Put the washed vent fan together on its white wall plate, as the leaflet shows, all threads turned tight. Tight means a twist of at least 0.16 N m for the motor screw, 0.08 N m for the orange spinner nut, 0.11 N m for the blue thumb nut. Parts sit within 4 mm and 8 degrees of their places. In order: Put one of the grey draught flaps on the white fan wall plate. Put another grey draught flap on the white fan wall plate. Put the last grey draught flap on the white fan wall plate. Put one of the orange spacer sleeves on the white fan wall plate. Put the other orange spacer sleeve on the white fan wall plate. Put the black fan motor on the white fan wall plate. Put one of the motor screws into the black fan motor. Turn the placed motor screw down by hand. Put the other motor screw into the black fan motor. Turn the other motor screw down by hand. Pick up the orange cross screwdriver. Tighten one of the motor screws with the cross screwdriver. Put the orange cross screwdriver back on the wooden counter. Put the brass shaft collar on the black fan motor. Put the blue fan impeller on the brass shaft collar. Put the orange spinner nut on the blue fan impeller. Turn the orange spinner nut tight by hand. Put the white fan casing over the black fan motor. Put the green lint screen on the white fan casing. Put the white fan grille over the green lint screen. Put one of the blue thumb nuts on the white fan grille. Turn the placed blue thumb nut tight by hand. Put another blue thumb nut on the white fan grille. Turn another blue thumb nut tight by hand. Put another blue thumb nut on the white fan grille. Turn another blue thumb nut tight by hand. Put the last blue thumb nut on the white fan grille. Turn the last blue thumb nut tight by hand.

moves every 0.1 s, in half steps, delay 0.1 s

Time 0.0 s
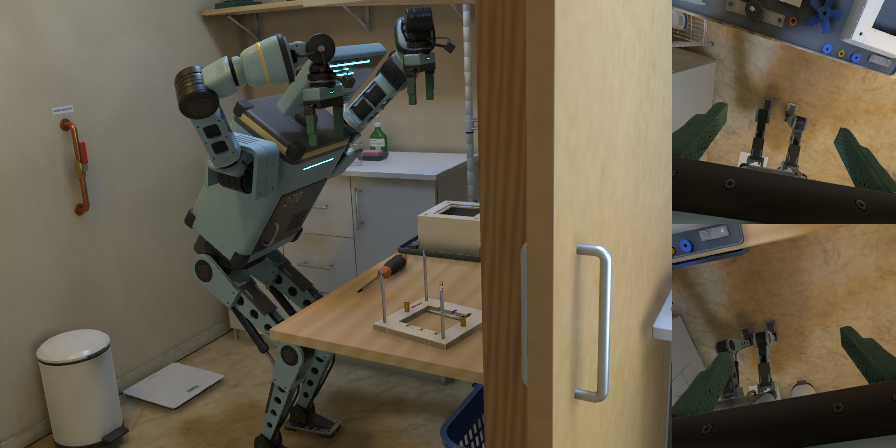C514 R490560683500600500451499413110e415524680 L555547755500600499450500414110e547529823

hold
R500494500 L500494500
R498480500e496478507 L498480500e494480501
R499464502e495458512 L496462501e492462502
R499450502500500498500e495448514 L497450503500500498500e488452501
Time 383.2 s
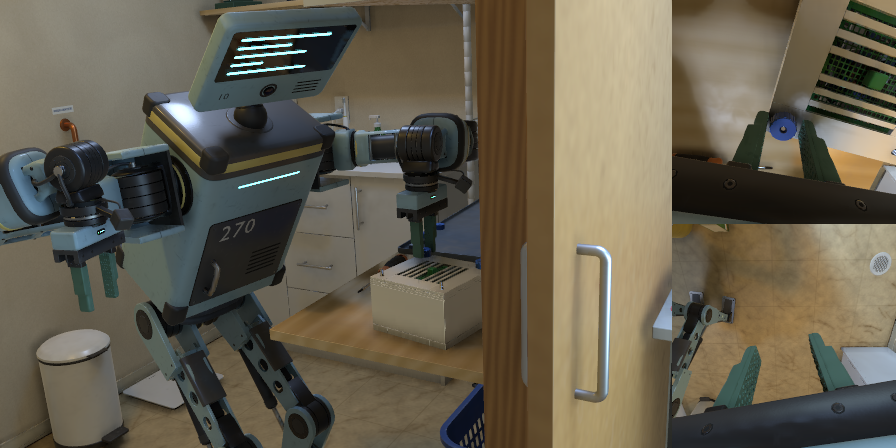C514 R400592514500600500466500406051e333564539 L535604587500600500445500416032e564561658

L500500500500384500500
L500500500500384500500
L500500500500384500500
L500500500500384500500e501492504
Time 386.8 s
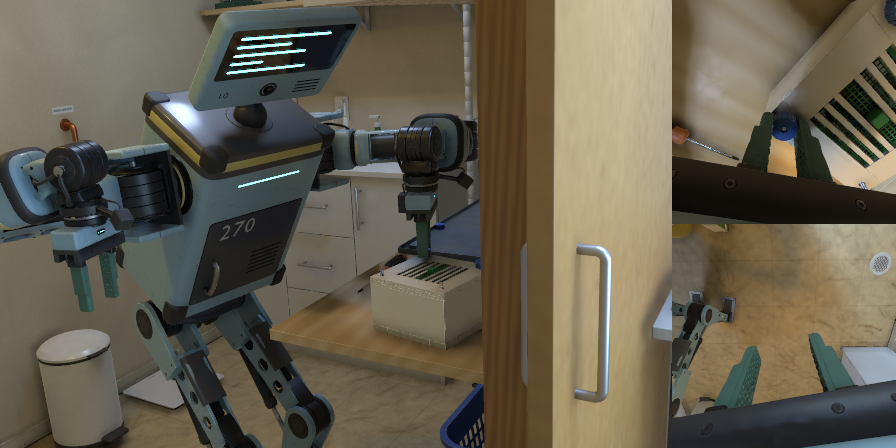C514 R400592514500600500466500406051e333563539 L535604587500600499465499406022e564561659

L500500498500616502500
L500500498500618500500
L500500498500616500500e500500498
L500500498500610502500
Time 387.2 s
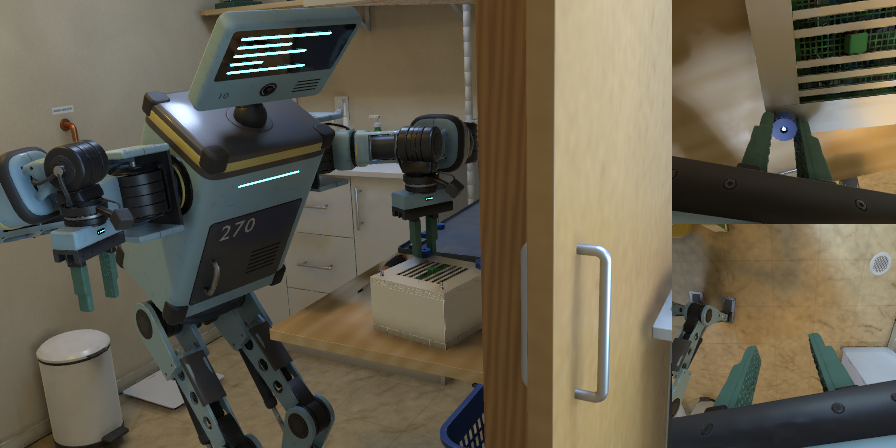C514 R400592514500600500466500406051e333564539 L535604587500600500403500476022e564562658

L500500498500572502500
L500500498500528502500
hold
hold
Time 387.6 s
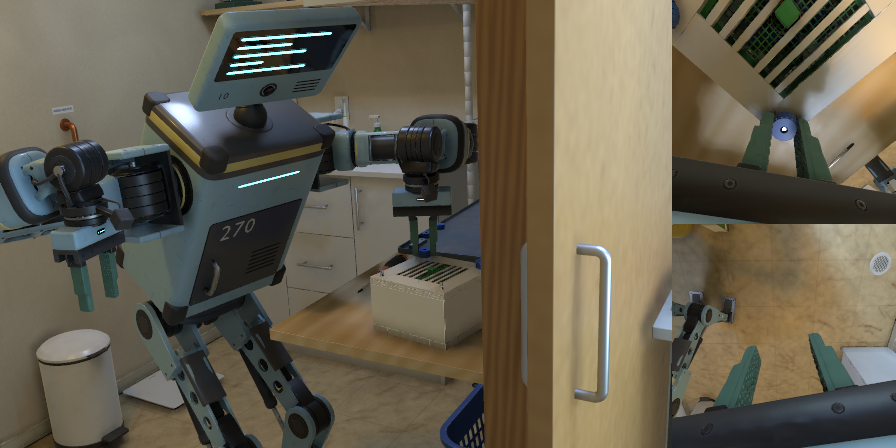C514 R400592514500600500466500406051e333564539 L535604587500600500402500518022e564562658

L500500498500500500510
hold
hold
hold
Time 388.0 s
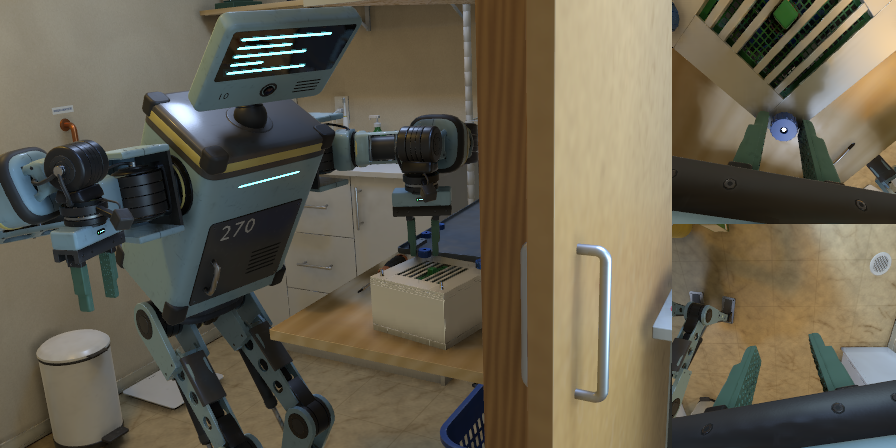C514 R400592514500600500466500406051e333564539 L535604587500600500402501519032e564562658

L500500500500494502500
L500500500500456500500
L500500500500412500500
L500500500500390500500e500492502
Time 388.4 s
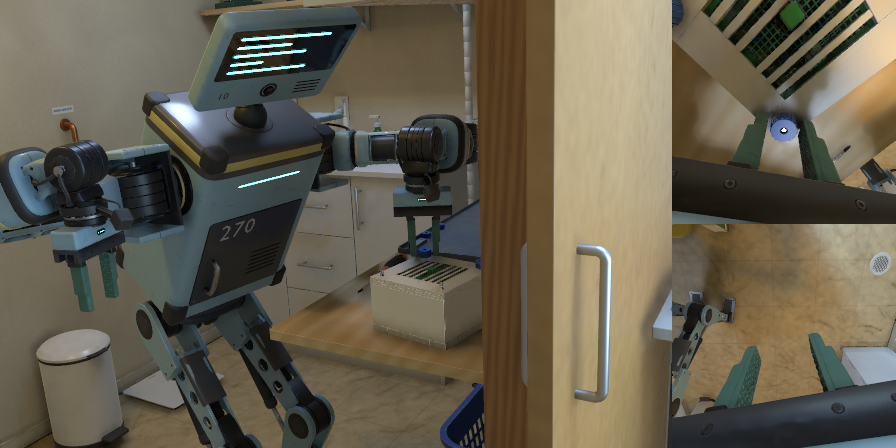C514 R400592514500600500466500406051e333564539 L535604587500600500400500497032e564562658

L500500500500384500500
L500500502500384498500
L500500500500386500500
L500500500500386500500
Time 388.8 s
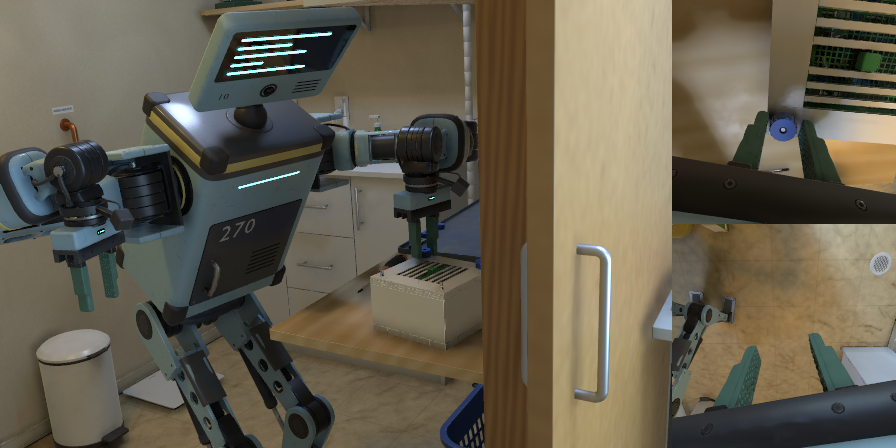C514 R400592514500600500466500406051e333564539 L535604587500600500429500430032e564561658

L500500500500384500500e500492502
L500500500500384498500
L500498500500384498500
L500498500500384500500
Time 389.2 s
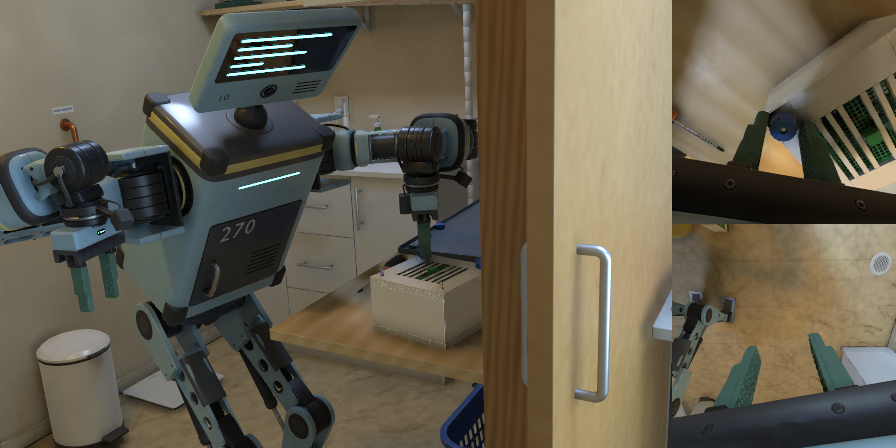C514 R400592514500600500466500406051e333564539 L535604587500600500506500400032e564560659

L500500500500384500500e501492504
L500502500500384500500
L500500500500384500500
L500500500500384498500
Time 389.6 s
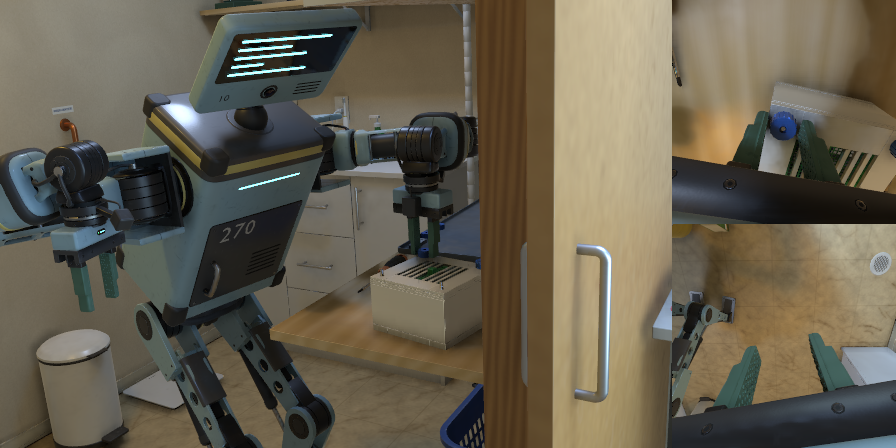C514 R400592514500600500466500406051e333564539 L535604587500600500580500439032e564559659

L500500500500384498500e498486499
L500500500500386500500
L500498500500384500500
L500502502500384500500
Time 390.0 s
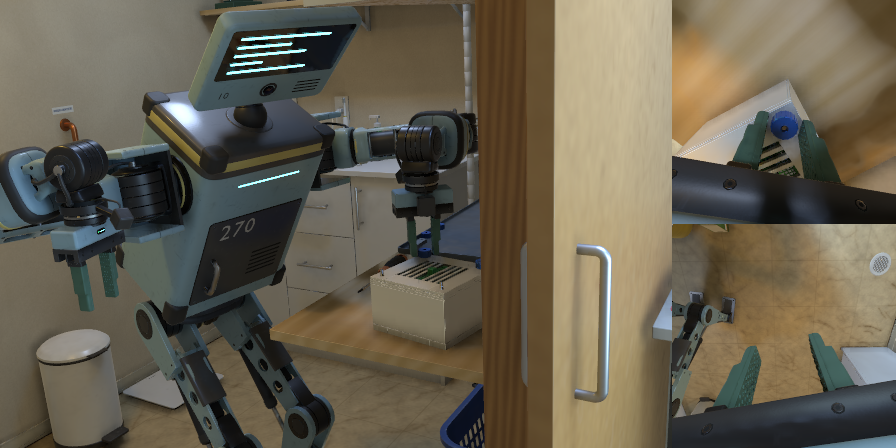C514 R400592514500600500466500406051e333563539 L535603587500600500598500520032e564557659

L500500500500384498500
L500500500500384498500e500490502
Re501504498 L500500500500388500468
L500498500500428500500
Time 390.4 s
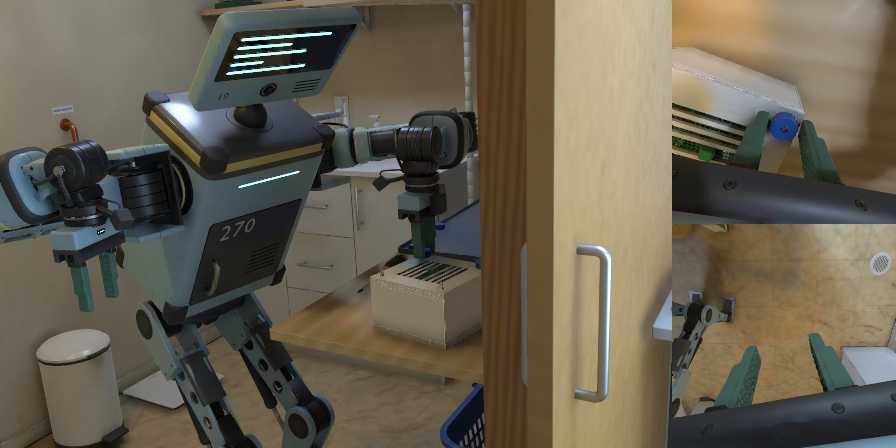C514 R400592514500600500466500406051e333564539 L535604587500600500549500587032e564556659

L500498498500470500500
hold
L498498499500506500500
L498498499500544500500
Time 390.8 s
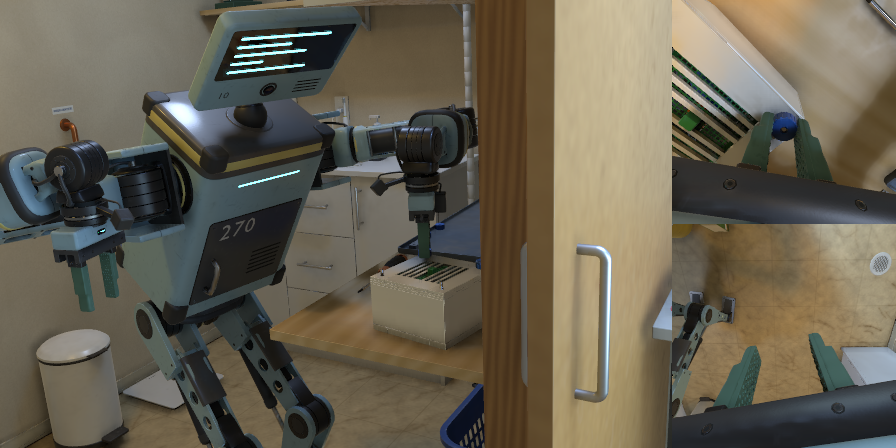C514 R400592514500600500466500406051e333564539 L535604587500600500518500598022e563554659

L500500498500588500500
L500500498500612502500
L500500498500618502500
L500500498500618502500
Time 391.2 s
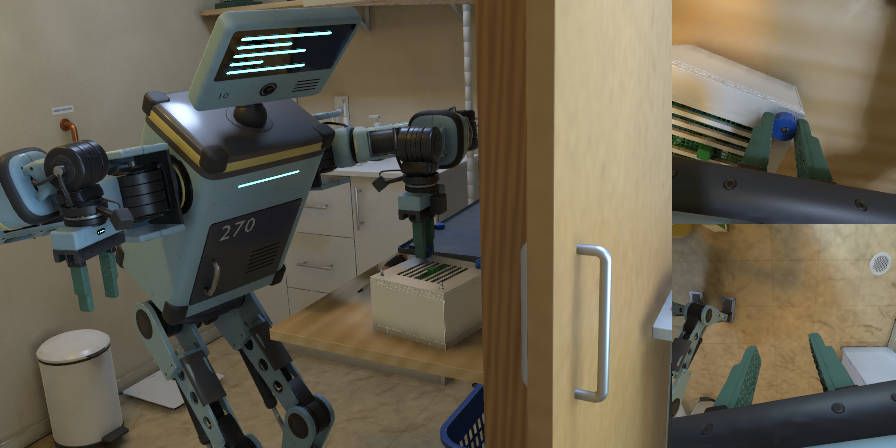C514 R400592514500600500466500406051e333564539 L535604587500600500573500569022e564557659

L500500498500618500500
L500500498500618502500
L500500498500618502500
L500500498500616502500e500500498
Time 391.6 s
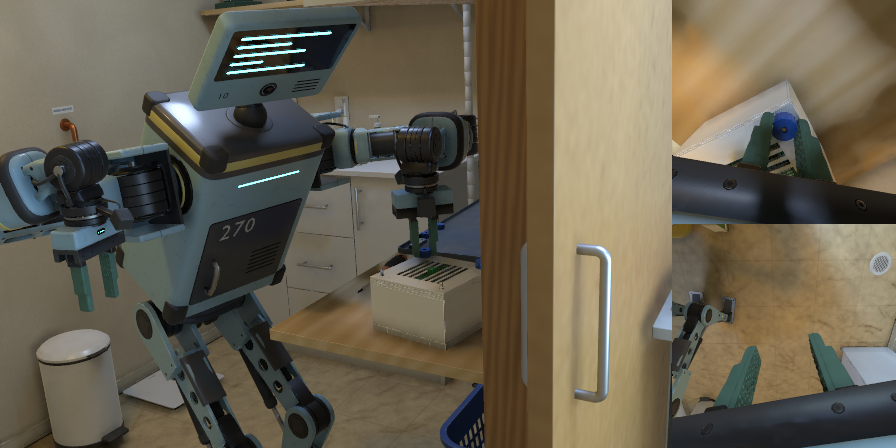C514 R400592514500600500466500406051e333564539 L535604587501600500600499500022e564558659

L500500498500616502500
L500500498500616502500
L500500498500616502500
L500500498500616502500
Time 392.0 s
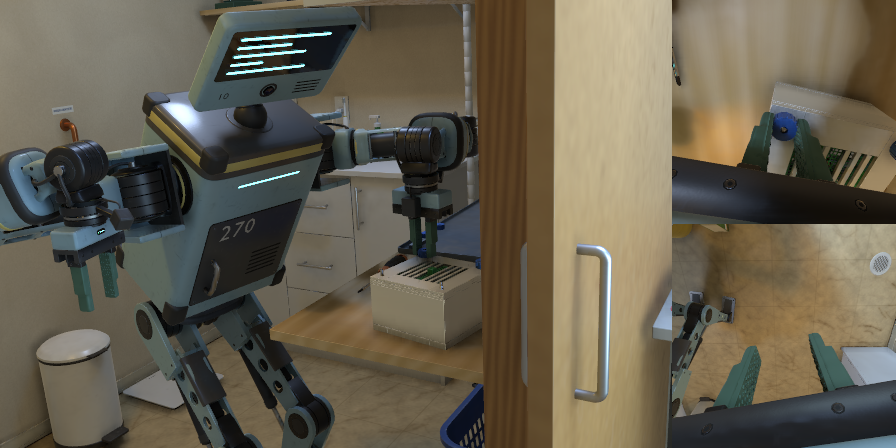C514 R400592514500600500466500406051e333564539 L535604587501600499566499425022e564559659

L500500498500616502500
L500500498502618501500e500502498
L500500498502616501500
L500502498500616502500
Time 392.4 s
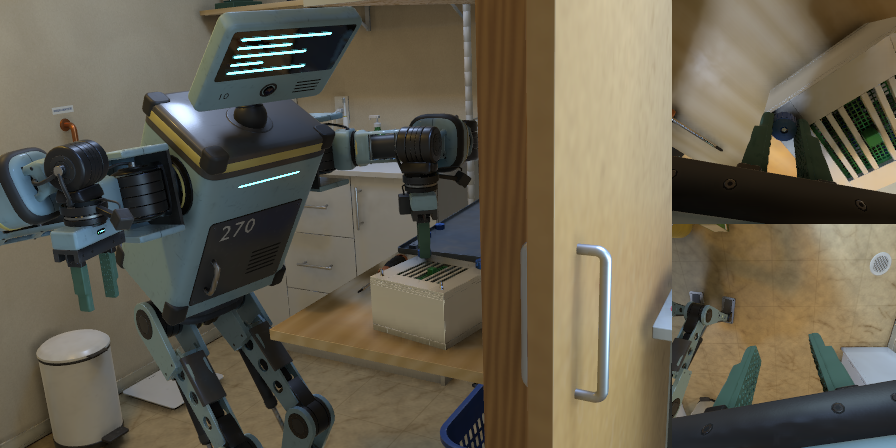C514 R400592514500600500466500406051e333564539 L535604587500600499476499403022e564561659

L500502498500616502500
L500502498500604502500
L500502498500588502500e500500498
L500502498500572502500
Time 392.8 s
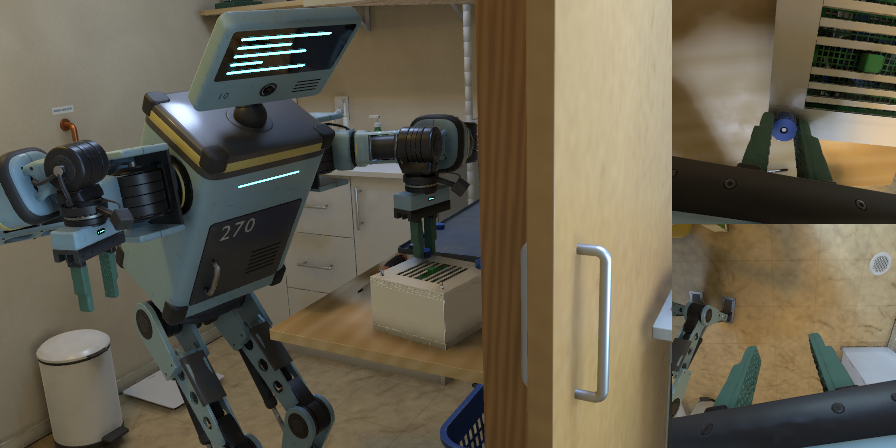C514 R400592514500600500466500406051e333564539 L535604587500600500414500449022e564562658

L500502498500558502500
L500502498500536502500
hold
hold
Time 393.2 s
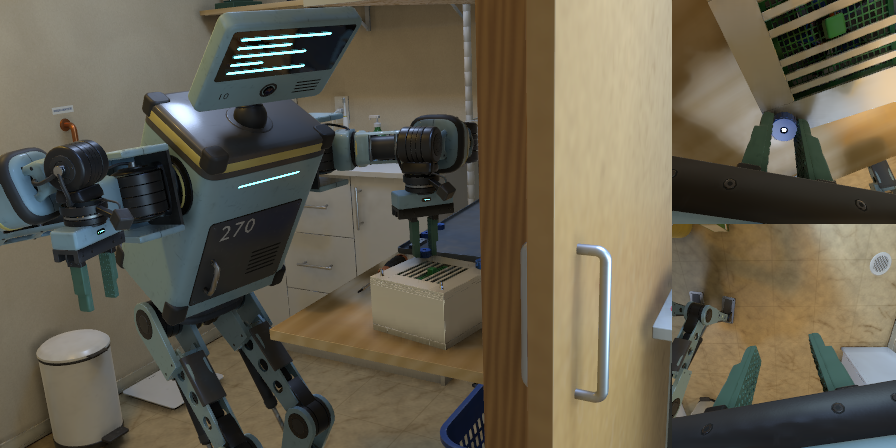C514 R400592514500600500466500406051e333564539 L535604587500600500402500479022e564562658

L500502498500502500510
hold
hold
hold
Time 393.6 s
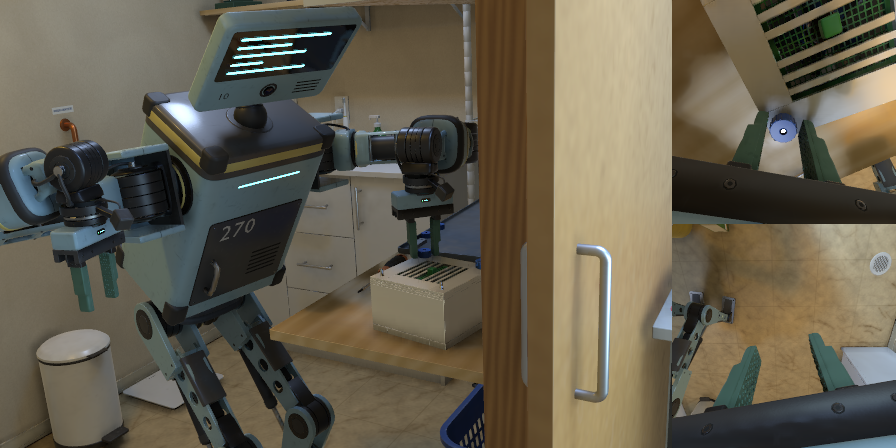C514 R400592514500600500466500406051e333564539 L535604587500600500402500481032e564562658

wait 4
L500502502
hold
hold
hold
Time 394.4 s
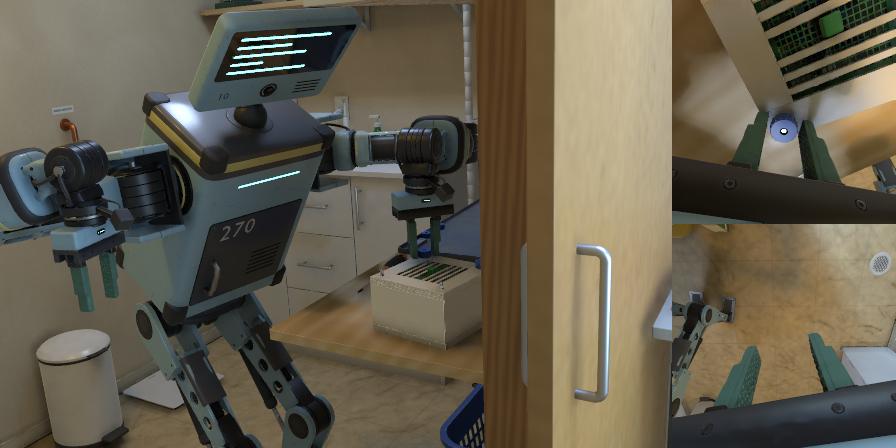C514 R400592514500600500466500406051e333564539 L535605587500600500402500481032e564562659

L500484500
L503470505500498500504
L522468531500484500500
L545476565500466500500
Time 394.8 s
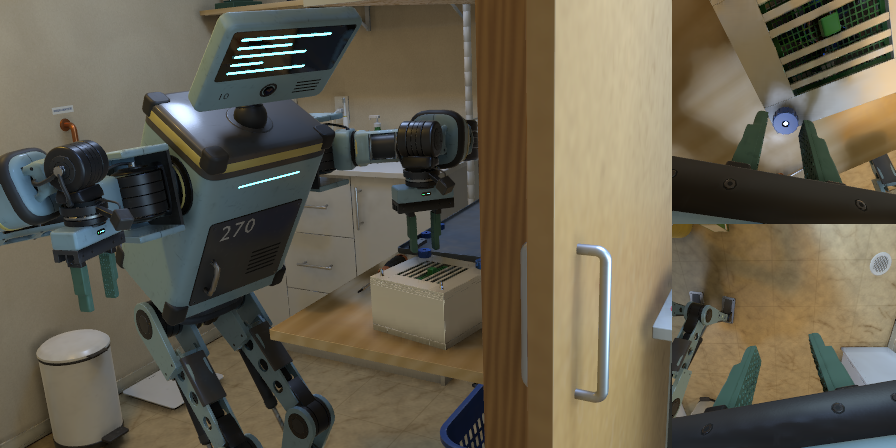C514 R400592514500600500466500406051e333564539 L537600590500600500403500477036e565560661

L562486589500444500500
L569496600500424502500e514498610
L568504596500414502500e506496612
L565506593502408500500
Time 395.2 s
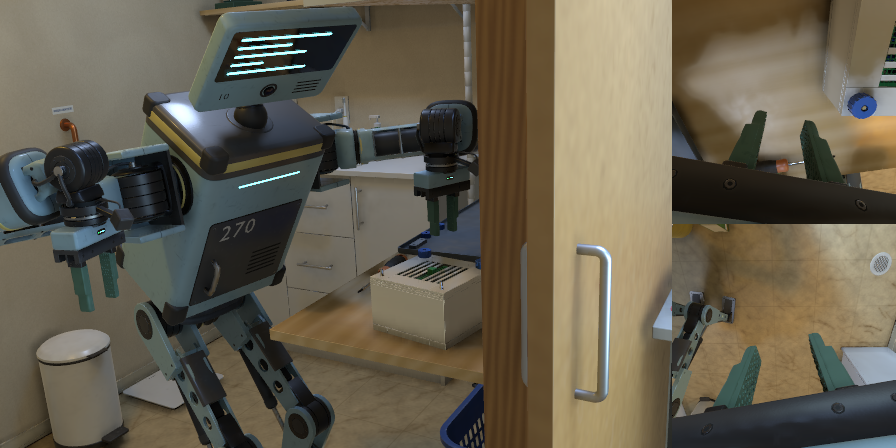C514 R400592514500600500466500406051e333564539 L551599610500600499427499432036e568560684

L560506588502408500500
L557506585502408500500
L555506579502406500500
L552508575502406500500
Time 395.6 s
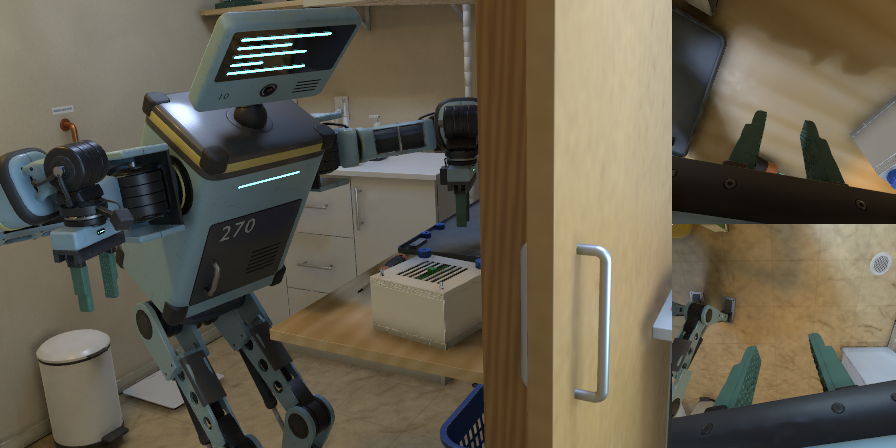C514 R400592514500600500466500406051e333564539 L564600628500600500487500401036e565561704

L552508573500408498500
L552508573500408498500e475500570
L552508575502408500500e475496562
L552508573502408500500
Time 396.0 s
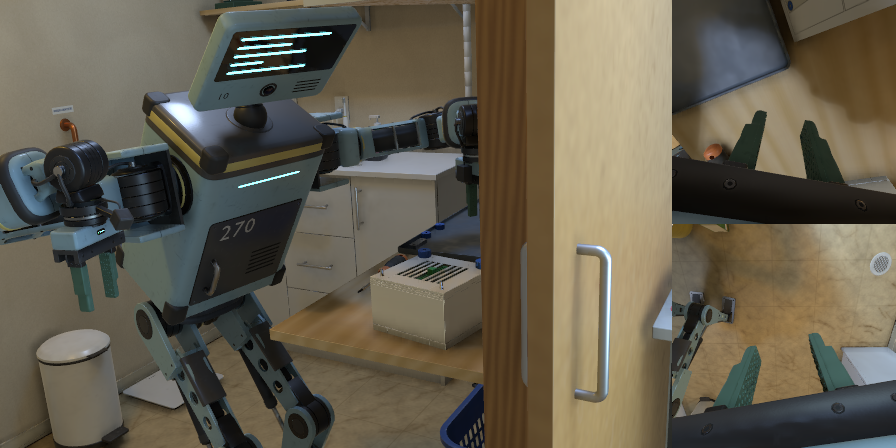C514 R400592514500600500466500406051e333564539 L575602644500600500553500415036e560562718

L552508573502408500500
L552508575500408500500
L553510579500408498500
L556512583501408498500
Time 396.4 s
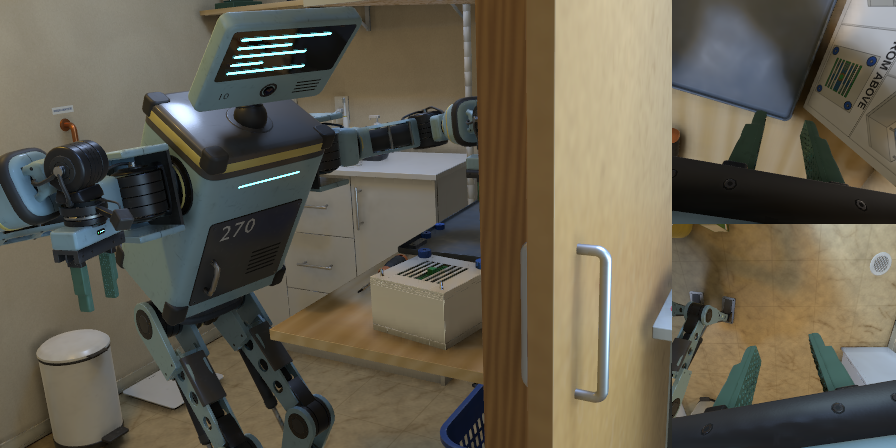C514 R400592514500600500466500406051e333564539 L585603658499600499592500460036e556563727

L562514587502406500500
L565516591502408500500
L566520597501414498500
L566524597500424498500
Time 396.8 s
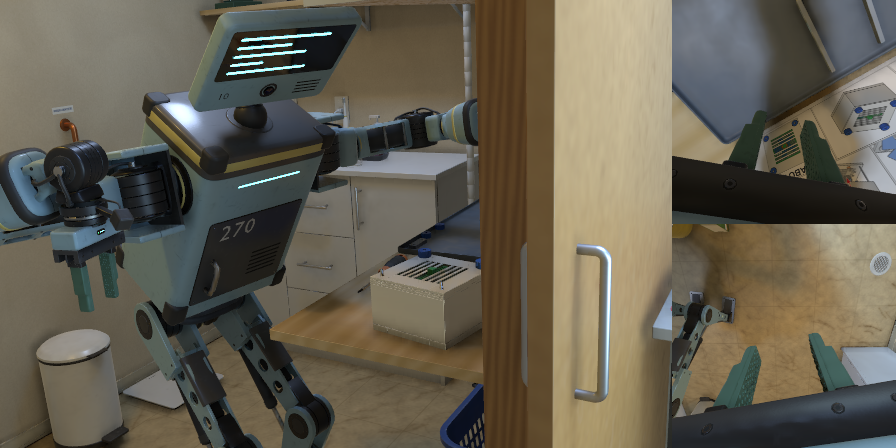C514 R400592514500600500466500406051e333564539 L600607680500600500594500535036e549564736

L557530585500446500500
L546534567502468500500
L526524537501486498500
hold
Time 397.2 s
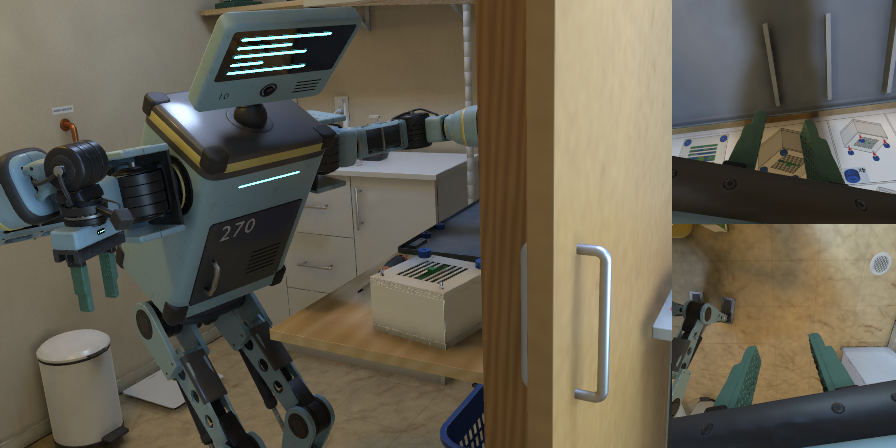C514 R400592514500600500466500406051e333564539 L609613694499600500580501560036e547564738

L500500500
hold
hold
B500498502
B500494506
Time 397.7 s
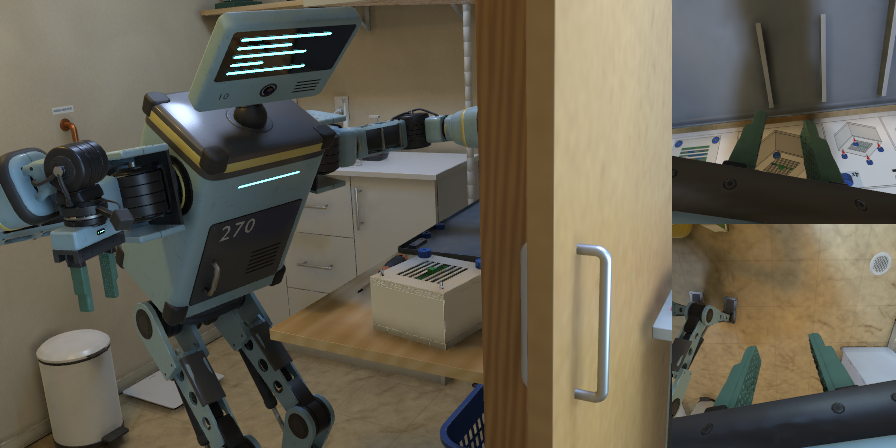C514 R400592514500600500466500406051e333564539 L610613694500600500580500560036e546564739

L500498498 B500488510
B500483514
B500478518
B500474521
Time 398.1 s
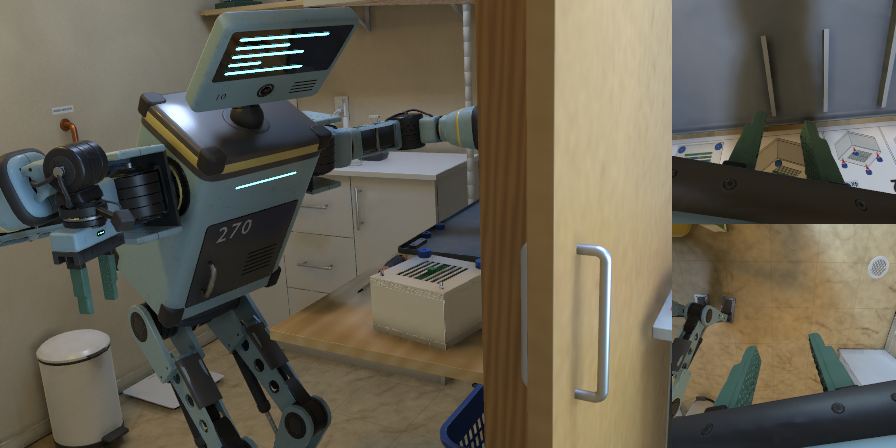C514 R401592510500600500469500405051e333564533 L606613696500600500578500562036e541564739

B500471524
B500468526
B500466528
B500464530
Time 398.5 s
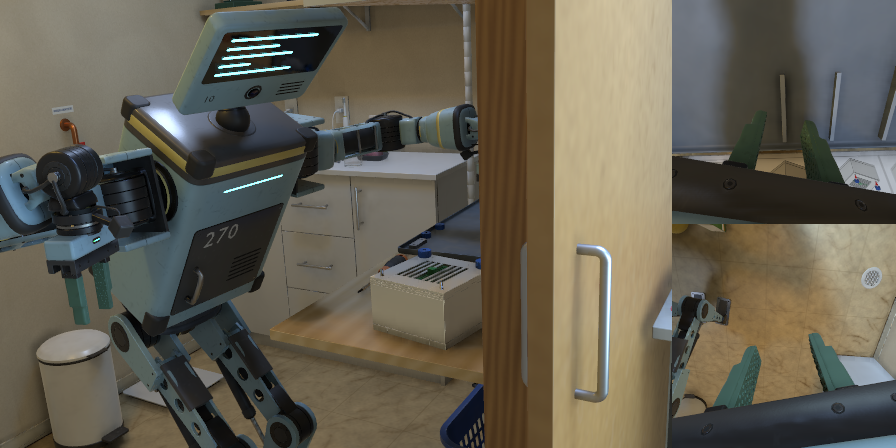C514 R403592499500600500475500403051e333564518 L594613699500600500574500568036e526564737

B500463532
B500463531
B500463530
B500463530
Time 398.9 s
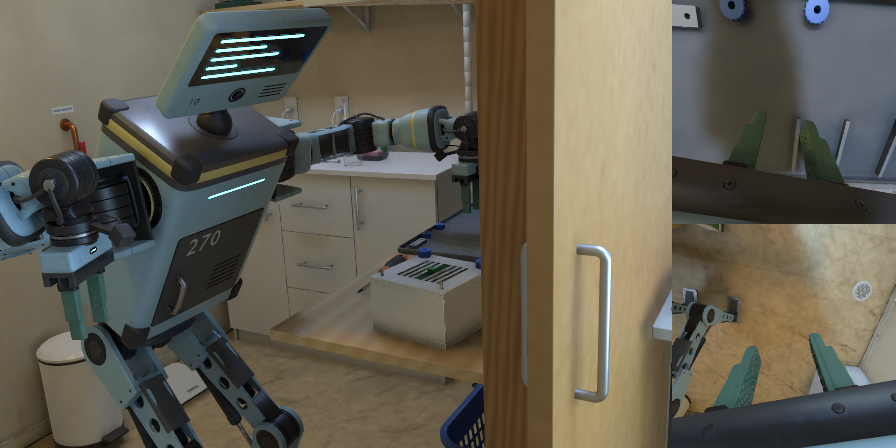C514 R406592486500600500484500401051e335564498 L578613702500600500567500574036e507564734

B500465530
B500467528
B500470525
B500473522
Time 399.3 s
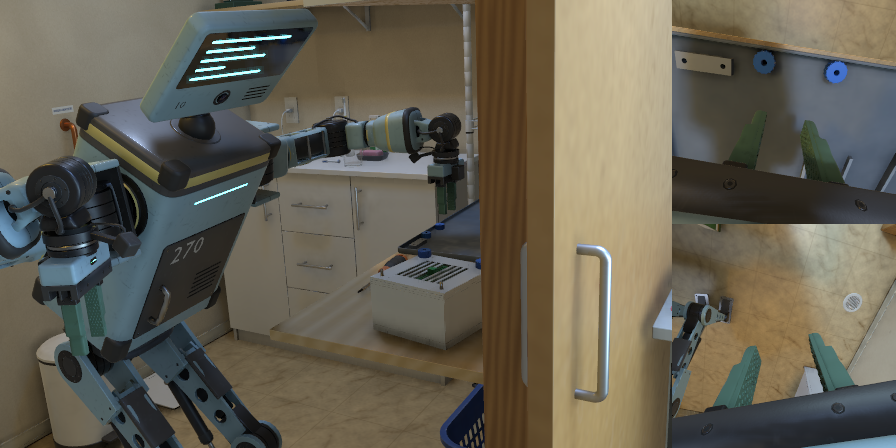C514 R410592473500600500493500400051e339564479 L562613704501600500560500580036e490564730

B500478519
B500482515
B500487511
B500491507
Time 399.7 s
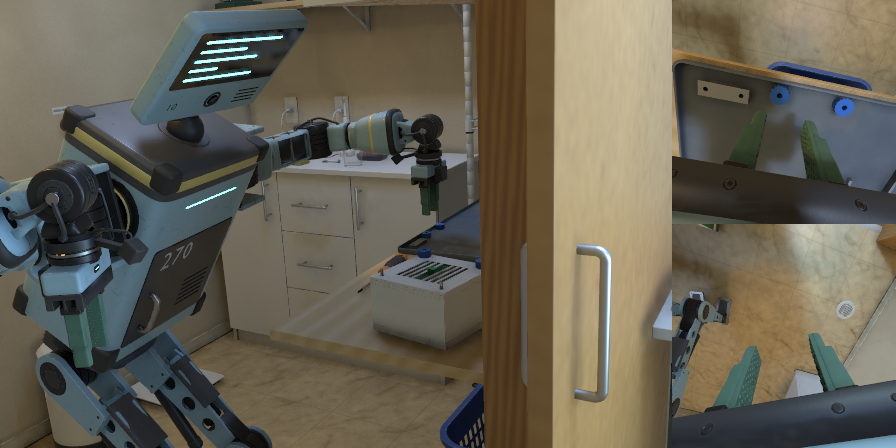C514 R414592465500600500499500400051e342564467 L552613704500600500556500583036e478564726

hold
hold
hold
hold
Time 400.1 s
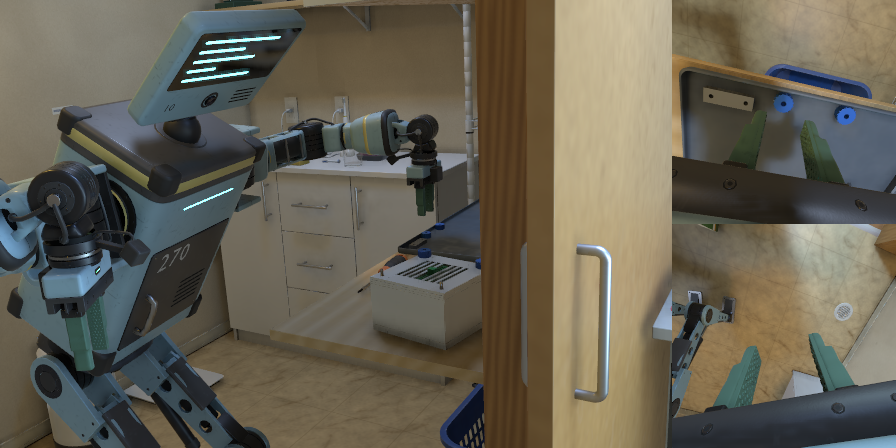C514 R415592463500600500500500400051e343564464 L550613704500600500555500584036e476564725

hold
hold
hold
hold
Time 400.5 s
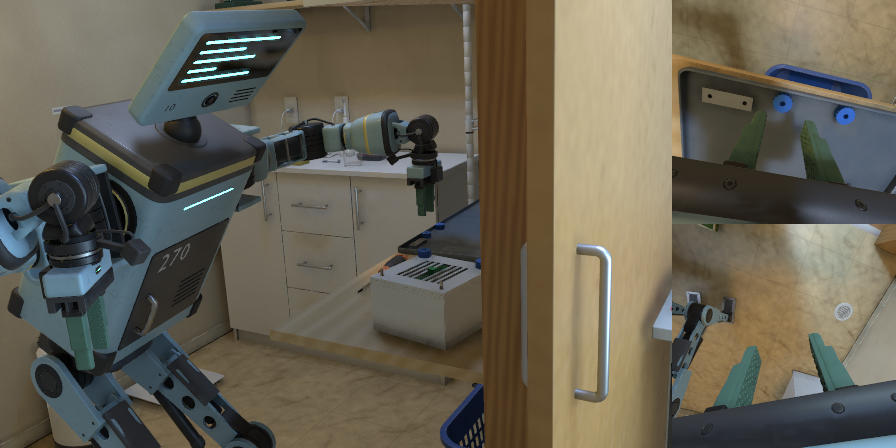C514 R415592463500600500500500400051e343564464 L550613704500600500555500584036e476564725

L501528498
L503552495
L503544495
hold
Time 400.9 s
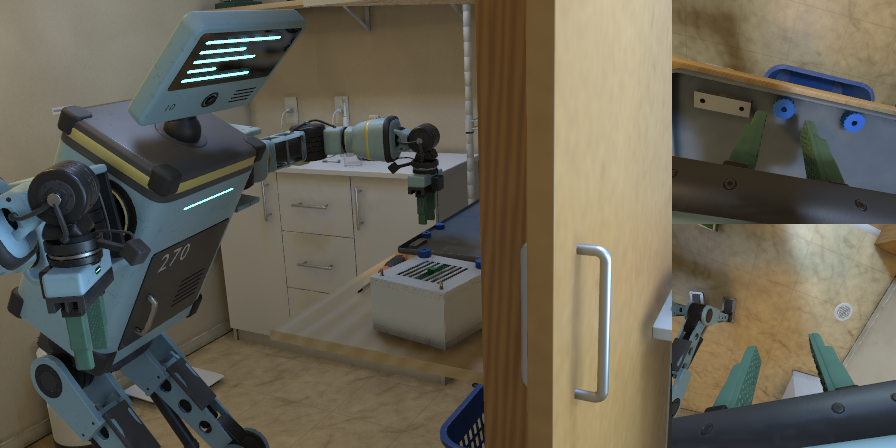C514 R415592463500600500500500400051e343564464 L551621703500600500555500584036e476565724

hold
hold
hold
L500518500
L500534500
